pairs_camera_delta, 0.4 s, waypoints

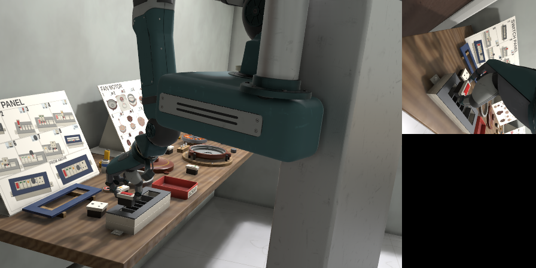R -186 148 1150, 4 80 59, -95 -15 27, 25, tips 15 19 125, 15 74 126, 7 44 64. Base. Camera 504, 10 -97 -22

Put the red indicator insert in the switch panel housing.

position x=+3 y=+2 z=+2 rotation rx=+0.1 ry=+0.3 rz=-0.1 grip=-15 thumb thumb_x=+1 thumb_y=+13 thumb_z=-2 index index_x=+2 index_y=-13 index_z=-3 middle middle_x=+0 middle_y=+0 middle_z=-1
